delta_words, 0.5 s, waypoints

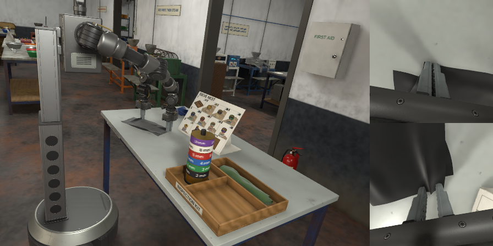R -32 640 1621, 0 100 1, 59 0 81, 17. L -237 640 1812, 1 100 0, 83 -1 -55, 2. Base. Camera 654, 4 34 94, 99 -12 0

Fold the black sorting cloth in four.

R left 2 down 2 near 3 tipaway 0 close 10 L down 2 tipaway 0 close 2 B500500500
